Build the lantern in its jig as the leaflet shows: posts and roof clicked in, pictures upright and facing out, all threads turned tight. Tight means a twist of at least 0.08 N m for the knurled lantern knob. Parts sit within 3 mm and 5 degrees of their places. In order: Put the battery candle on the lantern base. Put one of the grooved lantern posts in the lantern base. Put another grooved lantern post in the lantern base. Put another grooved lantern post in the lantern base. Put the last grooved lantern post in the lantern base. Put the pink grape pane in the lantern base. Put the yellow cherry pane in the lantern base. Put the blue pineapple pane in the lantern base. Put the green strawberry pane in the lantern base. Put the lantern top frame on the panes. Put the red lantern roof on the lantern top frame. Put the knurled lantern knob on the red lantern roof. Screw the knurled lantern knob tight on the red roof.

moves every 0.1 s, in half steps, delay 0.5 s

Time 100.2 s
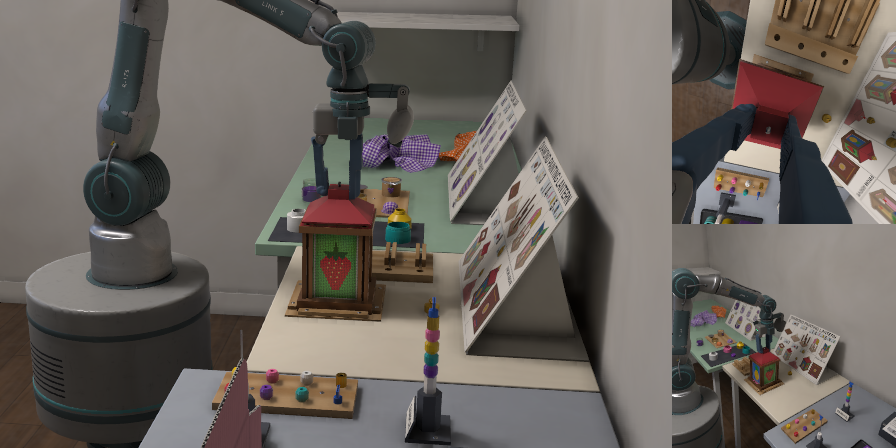C518 R507614638501600500600499492035e420518665

R498522500
R498526500
R496526500
hold
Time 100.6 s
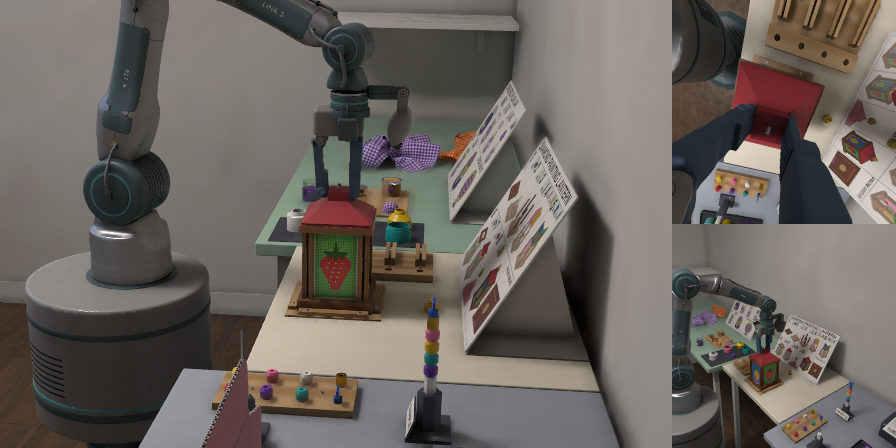C518 R507615638501600500600499492035e420518665

hold
R496516500
R496506500
R496496500
R496488500
hold
R496490500
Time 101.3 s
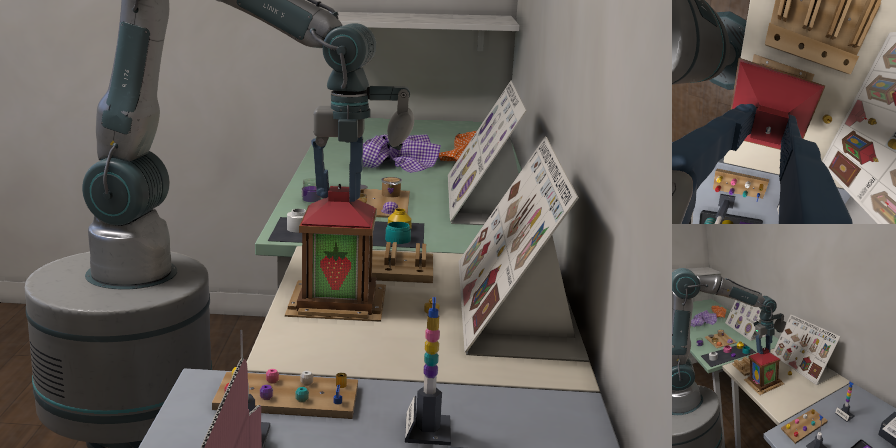C518 R507615638501600500600499492035e421518664

hold
hold
hold
hold
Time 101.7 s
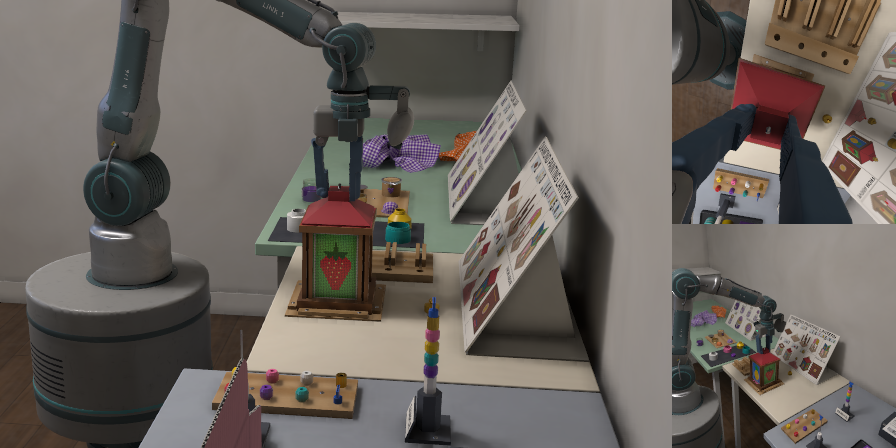C518 R507614638501600500600499492035e420518665

R498500500
R498504500500500500513
R498504500
hold
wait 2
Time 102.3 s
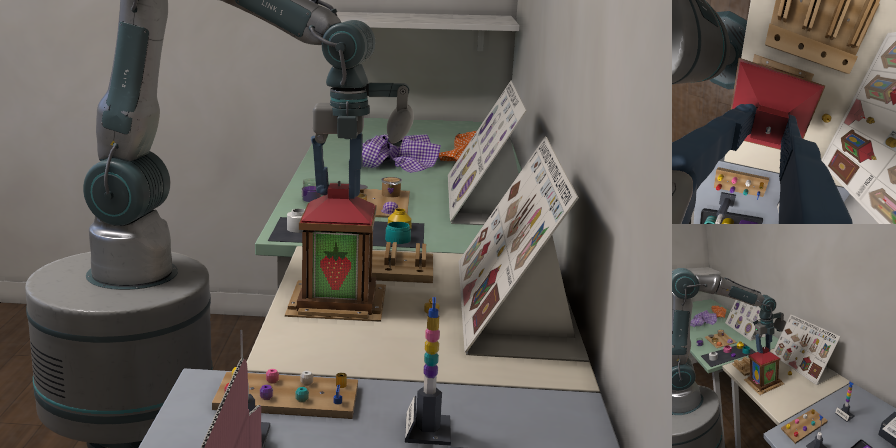C518 R507614638501600500600499492035e419518665

hold
R500468500
R508440499500498500493
R530430495500480500500
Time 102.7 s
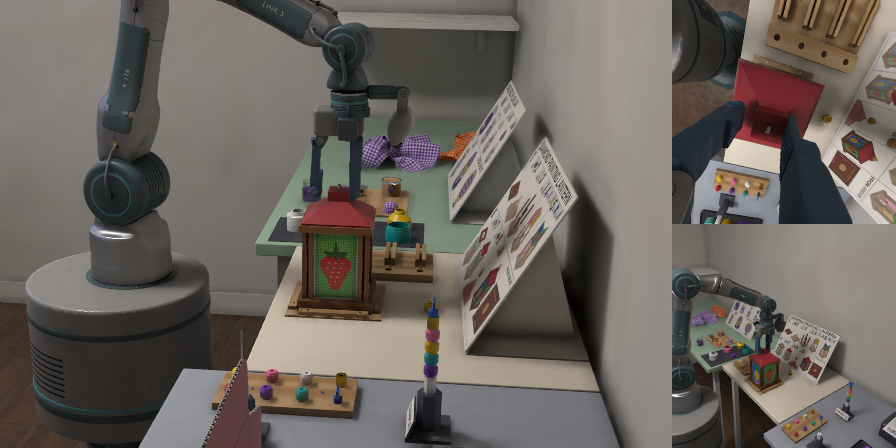C518 R507615638501600500600499492048e420518665

R557440491500460500490
R578470488500448502500
R583502489500440502500
R571542489498428500500
R552570492498420499500
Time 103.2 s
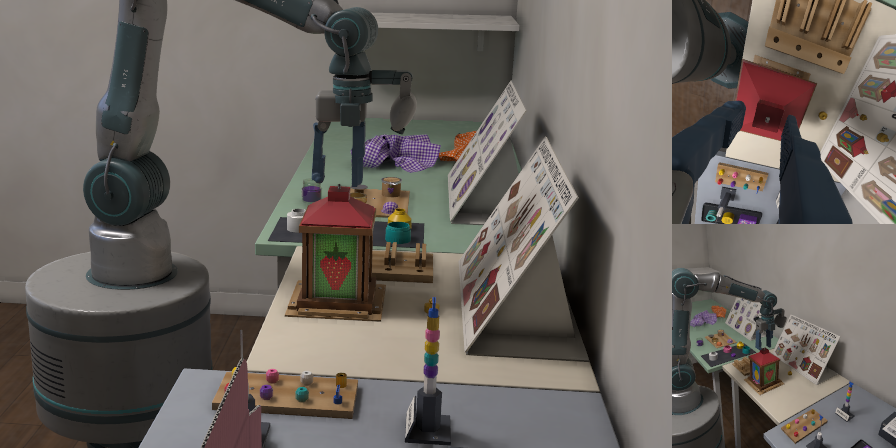C518 R509607638501600499600499494048e419518665

R539588496500422500500
R534598496500428500500
R531602495499434499500
R530602495499436498500
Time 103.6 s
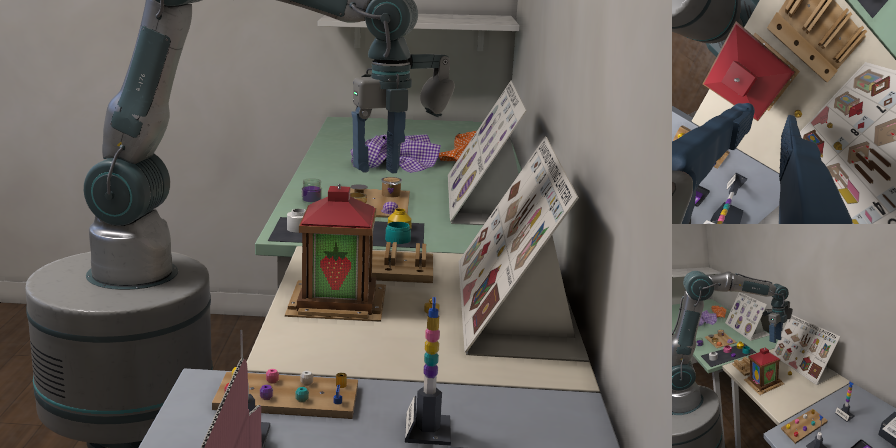C518 R523602636500600500596500528038e433521661

R531600496499434498500
R531596495500436500500
R526582495500448500500
R520562496500460498500
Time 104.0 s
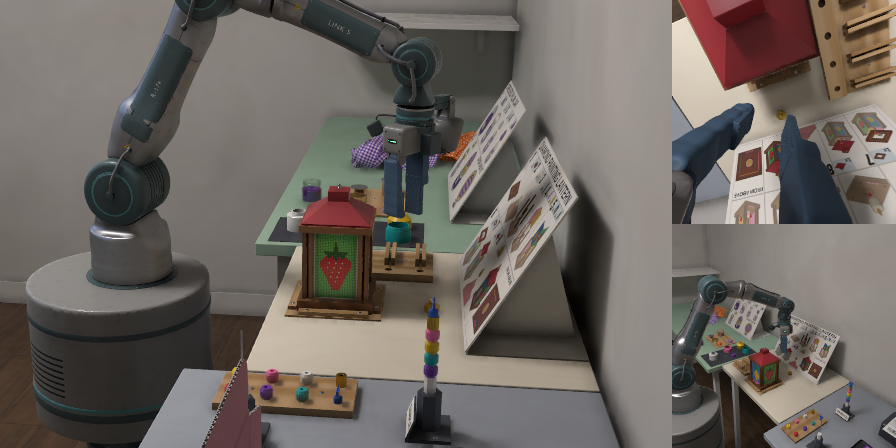C518 R534620634500600500565500576038e446526658

R508532499500478498500
R500508500500492498500
hold
hold
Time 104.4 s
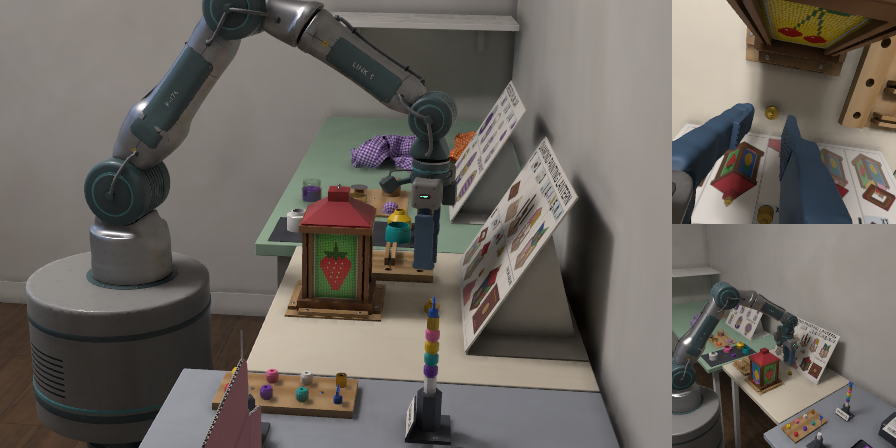C518 R541642633499600500522500598038e459534655

R498518496500502500500
R498540492
R498544492
R496536494
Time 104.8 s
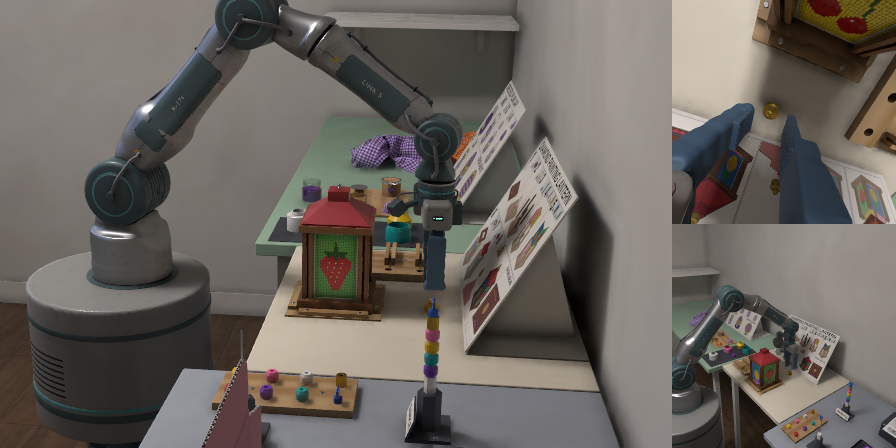C518 R544651633500600500502500600038e464538654

R496528496
R496524498
R498512498
hold
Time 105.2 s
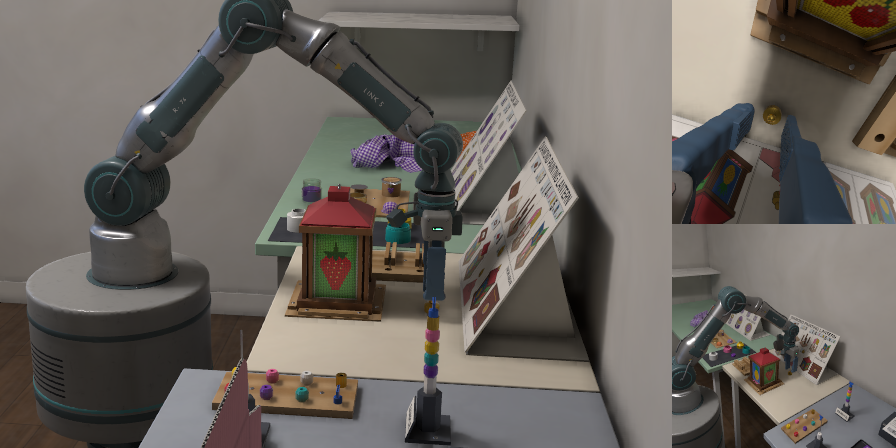C518 R544657632500600500503500600038e466539653

hold
R498504500500500500462
hold
hold
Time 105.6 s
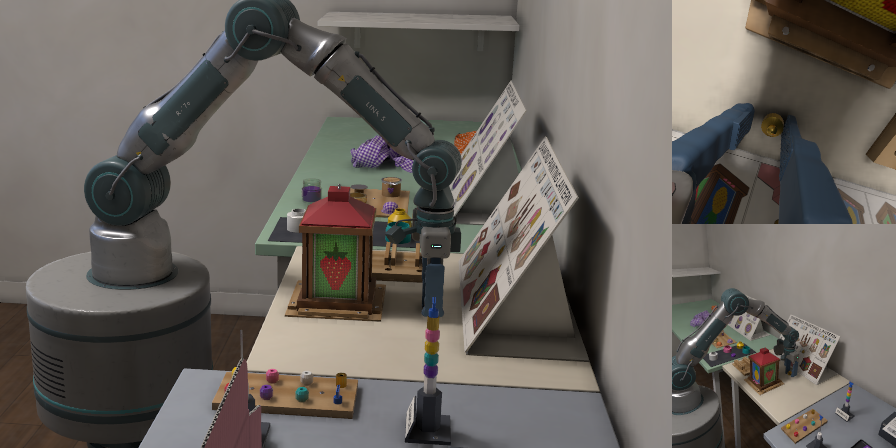C518 R543663631500600500503500600038e468542652

hold
hold
hold
hold
hold
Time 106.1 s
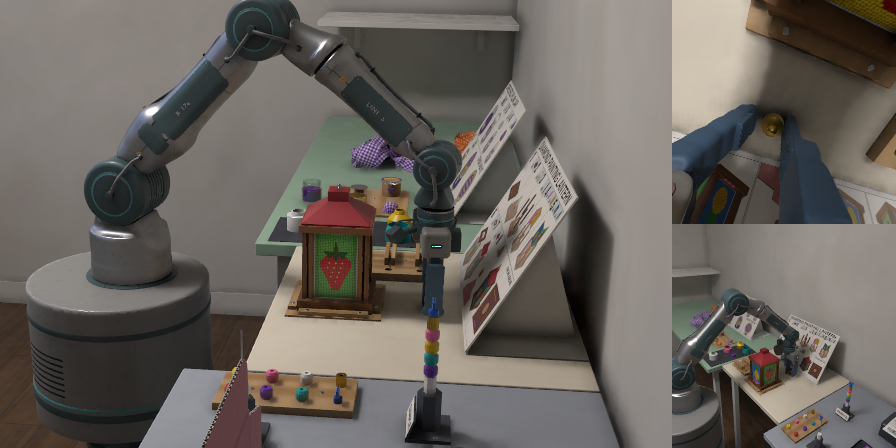C518 R543663631499600500503500600034e469542652

R498480500
R496456500500496498500
R490436500500472498500
R484428502500446500500
R482418503498430502500
R479408502498422502500
R479404501500418500500
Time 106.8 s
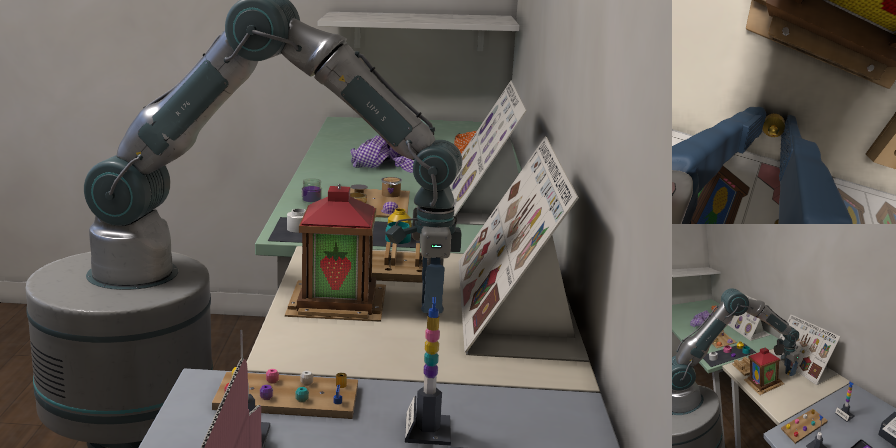C518 R543662631499600500503500600024e468542652

R478406500500418500500
R479408502499418502500
R477408503499418501500
R472418503500418503500
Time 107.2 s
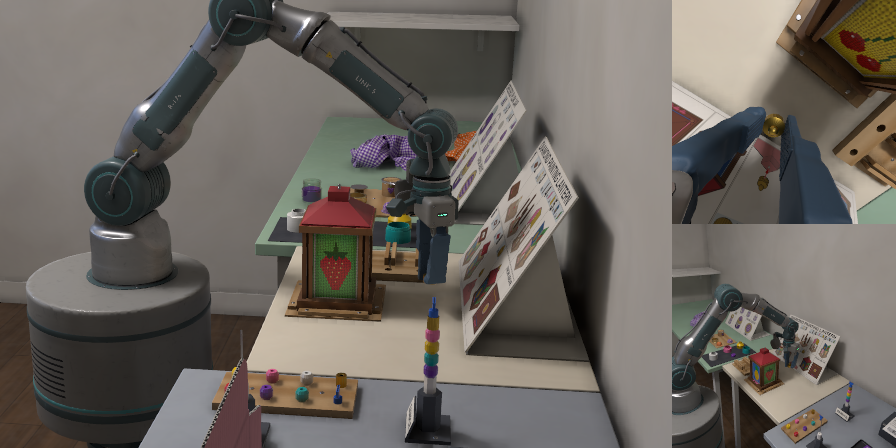C518 R541647631500600500469500595024e460535654

R468430503499418503500
R459440503500420500500
R446448505500422500500
R428462507500420500500
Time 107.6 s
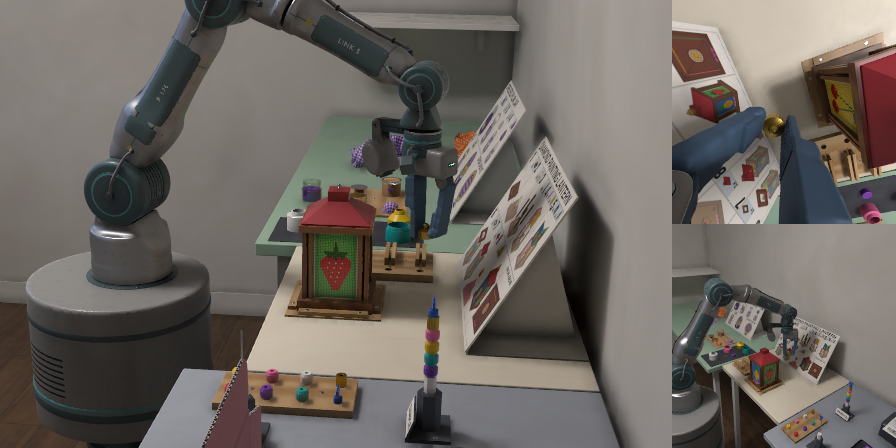C518 R537627632501600500419501559024e450529656

R416474509500418502500
R410484509499418502500
R409494510499420502500
R420498509499432502500
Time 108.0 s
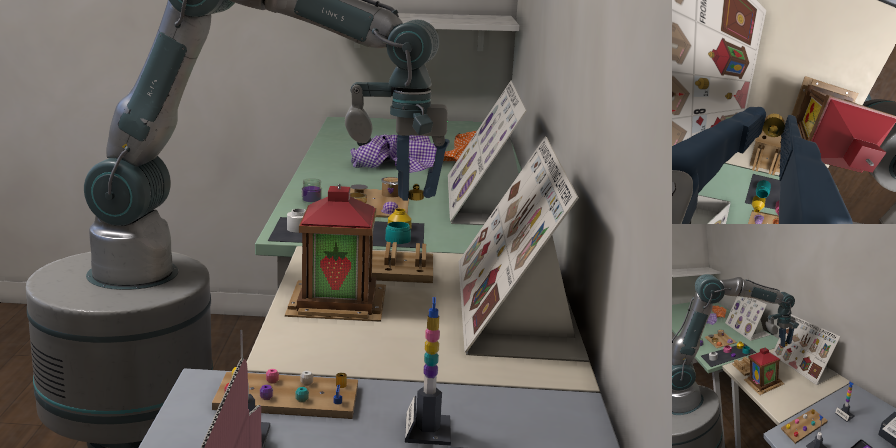C518 R531611633500600500400500501024e441524659

R435498506499448501500
R463502503498470501500
R487504502
R498504501
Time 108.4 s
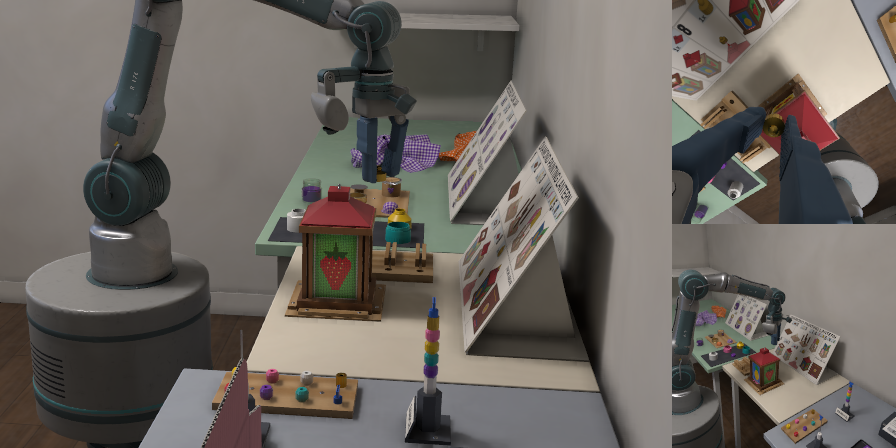C518 R514605634500600501417501444024e425519663

R499502498
R497500499
hold
hold
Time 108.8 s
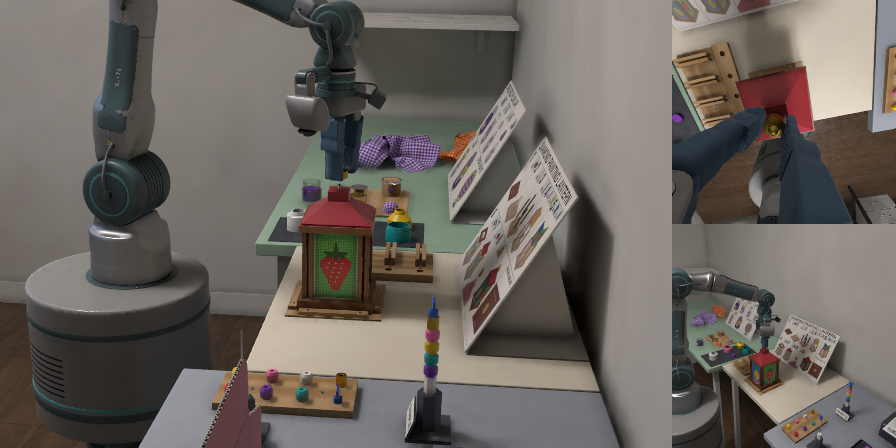C518 R501606636500600500445500416024e414517666

hold
R497504499
R496512501
R497516502
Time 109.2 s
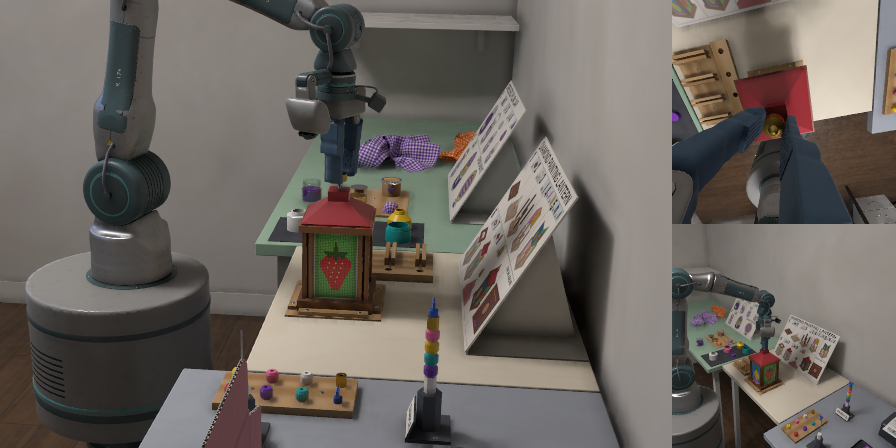C518 R501607636499600500446500416024e414517666

R498514501
hold
hold
R497504499
R497504502502508499500
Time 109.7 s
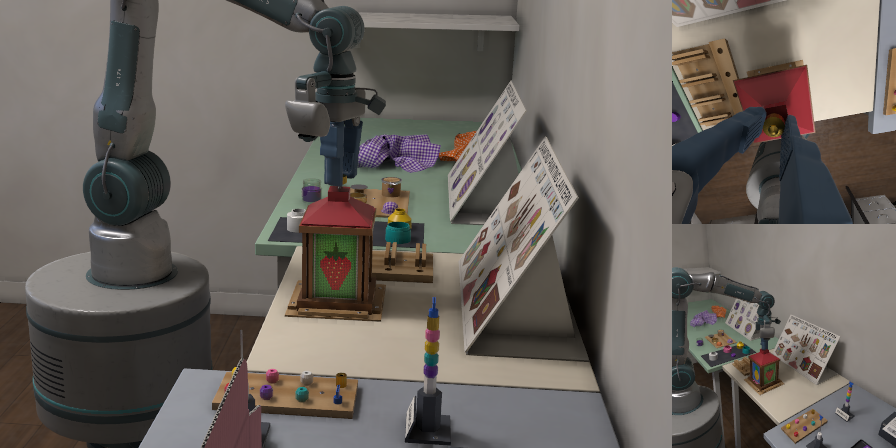C518 R501608636499600500446500416024e414517666

R493502504502548499500
R491502508502592499500
R491502511501614499500
R493502512501620498500
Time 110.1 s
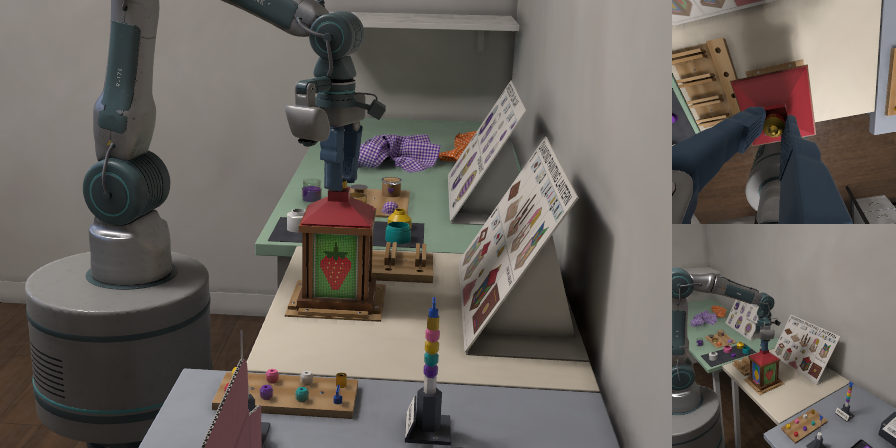C518 R501610636499600500446499416024e415517666

R496502514501620498500
R497502514502618498500
R500502512502618498500
R503502512501620498500
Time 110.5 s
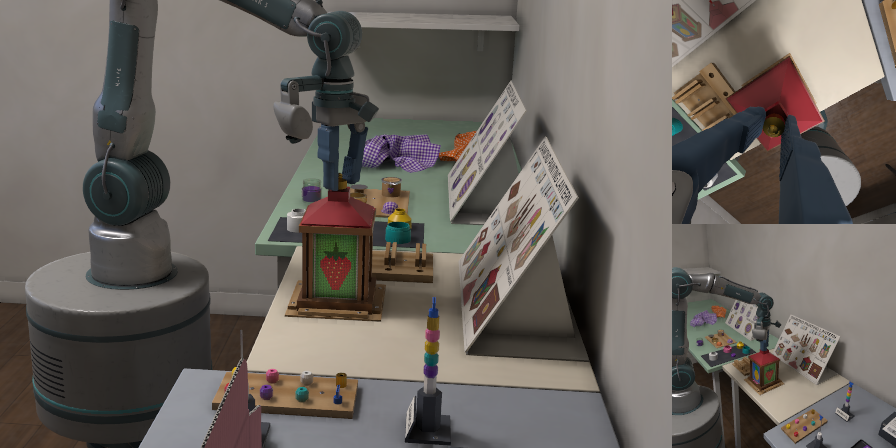C518 R500610637499600500420499440024e414517666

R507502510501620497500
R509500508500618497500
R509500504500618497500
R510500502501620498500
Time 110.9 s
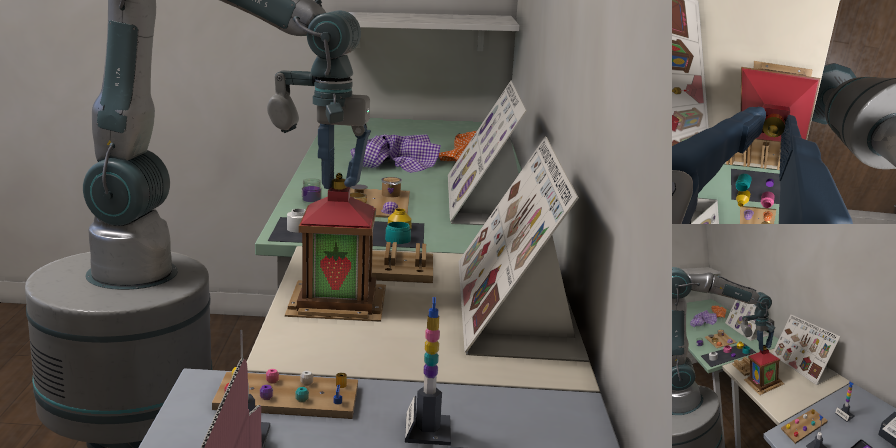C518 R499610639499600500406499534024e413517667

R510500500500620498500
R510500498500620498500
R509500494500618498500
R507500492501618497500
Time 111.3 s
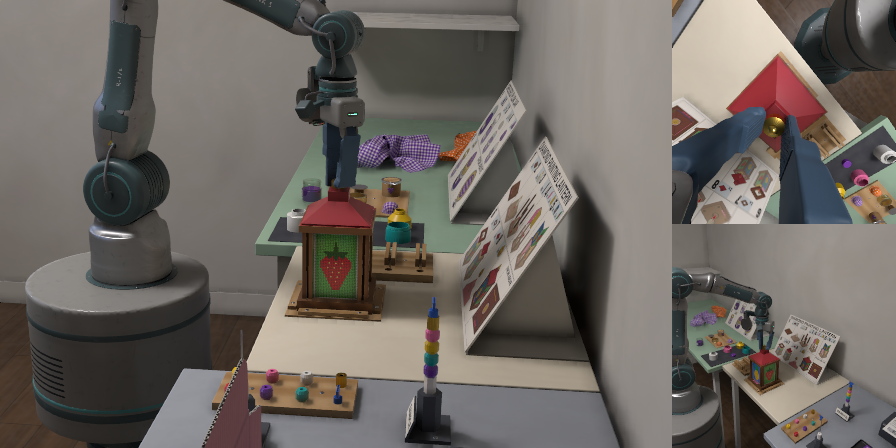C518 R501610641499600500467500595024e414517667

R504500489500620497500
R502500488500620497500
R499500488501620498500
R497500487500620498500
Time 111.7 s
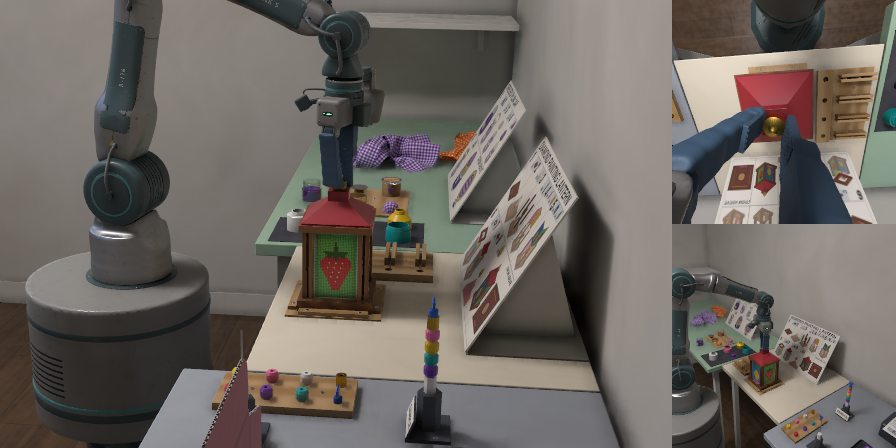C518 R504610641499600500553500585024e416517666

R494500488500620498500
R492500490500618498500
R489500492499618498500
R487500493500620497500
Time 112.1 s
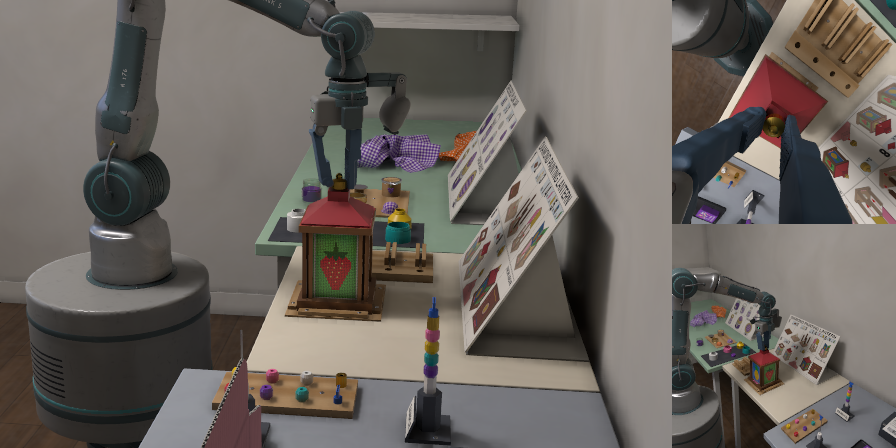C518 R505610639500600500599500512024e418518665

R485502496501620498500
R486502497500612500500
R490500500500570500500
R494500500500526500500
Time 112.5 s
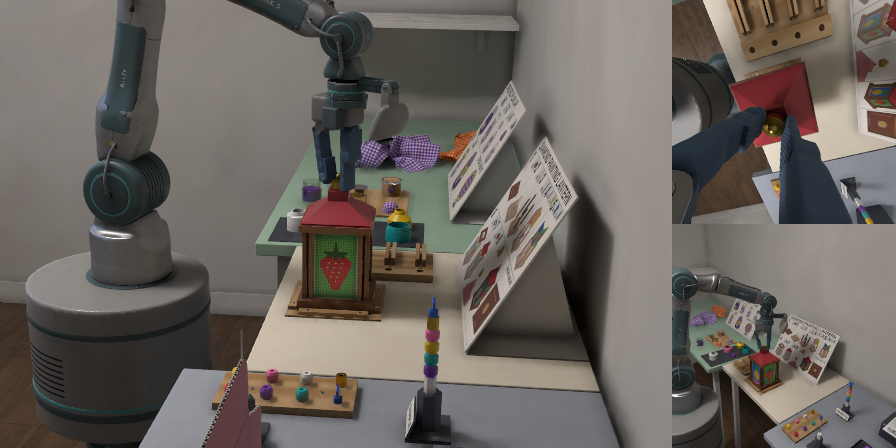C518 R505610637499600500579500439024e418518665

hold
hold
R498502500500500500510
hold
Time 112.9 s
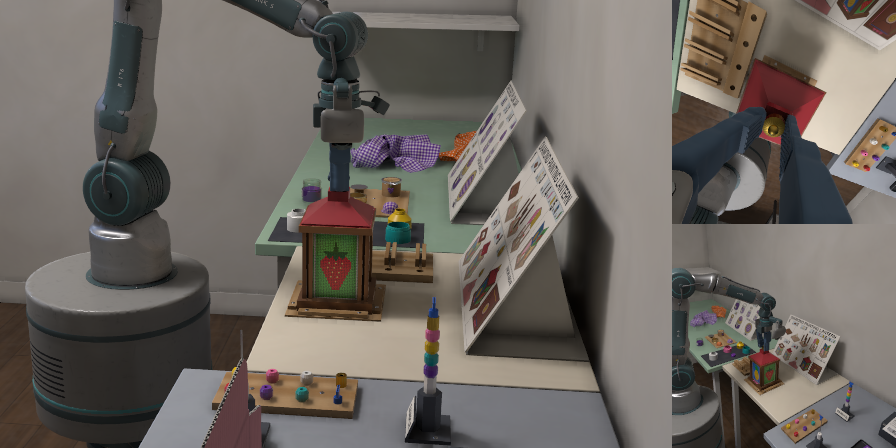C518 R502610635500600500498500400024e416517665

hold
R496502502
R498498502500492500500
R502496500500450500500
R508494498500406500500
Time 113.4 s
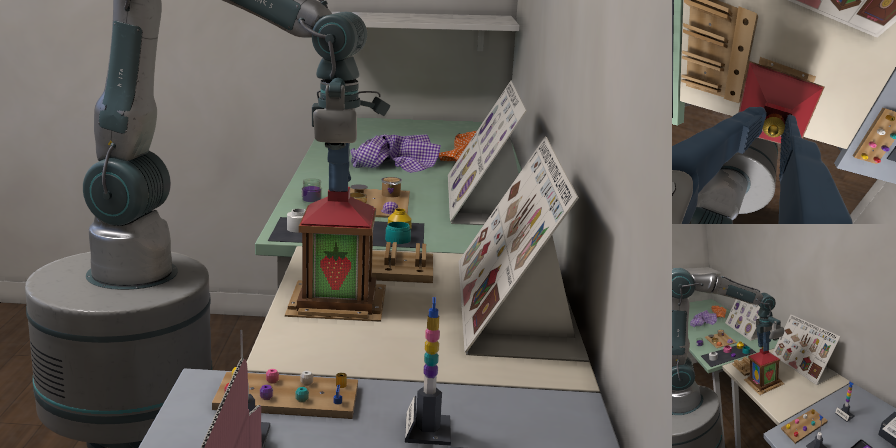C518 R502610635500600500493500400024e416517665

R512494501498386500500
R513496506498382499500
R509496512500382500500
R505498512500382500500
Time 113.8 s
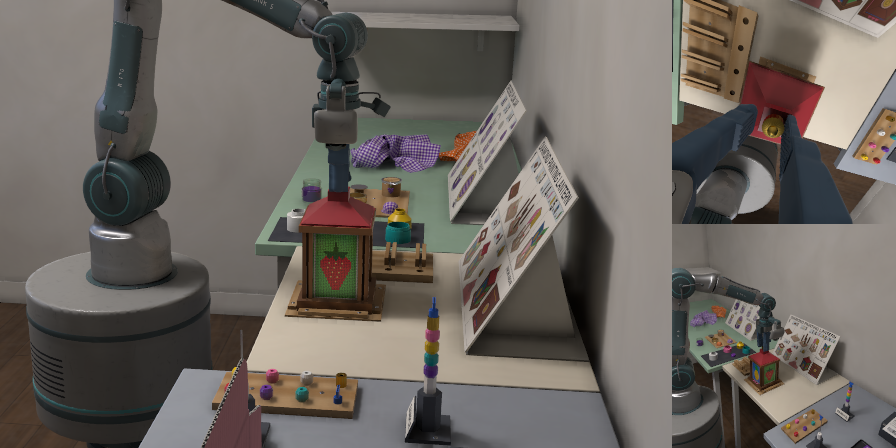C518 R502610635500600500496500400034e416517665

R502498513500382500500
R498498516500382500500
R494496515500382500500
R491496514500382500500
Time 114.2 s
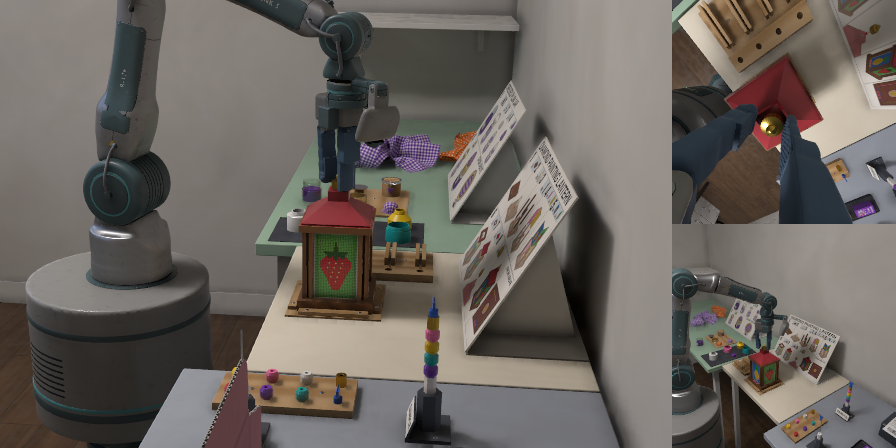C518 R505610636500600500567500426034e418518665

R490498512500384500500
R487498511500384500500
R485498508500382500500
R482498506500382500500
